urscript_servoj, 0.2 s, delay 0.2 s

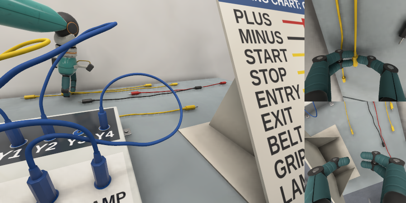R joints 114 68 -69 77 111 -96 39, 572 -225 1055, 1 24 -97, 100 0 1, 23, tips 0 -21 130, 12 19 131, -12 19 130. L joints 96 50 -74 55 76 -85 49, 658 321 813, 5 24 -97, -93 -35 -14, 6, tips 0 12 129, 12 -11 131, -12 -12 131. Torso joints 416. Base. Head 0 23. Camera 193 0 982, 92 0 -39, 0 -100 0
servoj([1.9982, 1.1946, -1.1961, 1.3477, 1.9384, -1.6741, 0.6760]) # right
rq_move(209) # right
set_thumb([0.000, -0.021, 0.130]) # right
set_index([0.012, 0.019, 0.131]) # right
set_middle([-0.012, 0.019, 0.130]) # right
servoj([1.6754, 0.8711, -1.2896, 0.9662, 1.3210, -1.4845, 0.8569]) # left
rq_move(242) # left
set_thumb([0.000, 0.012, 0.129]) # left
set_index([0.012, -0.011, 0.131]) # left
set_middle([-0.012, -0.012, 0.131]) # left
set_torso([0.416])
set_base([0.000, 0.000, 0.0000])
set_head([0.0007, 0.4010])

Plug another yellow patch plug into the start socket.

servoj([1.9634, 1.1846, -1.2453, 1.3552, 1.9053, -1.6195, 0.6730]) # right
set_index([0.012, 0.020, 0.131]) # right
servoj([1.7504, 0.9137, -1.2462, 1.0666, 1.3640, -1.5918, 0.7869]) # left
rq_move(255) # left
set_thumb([0.000, -0.004, 0.116]) # left
set_index([0.012, 0.004, 0.122]) # left
set_middle([-0.012, 0.005, 0.121]) # left
set_torso([0.417])
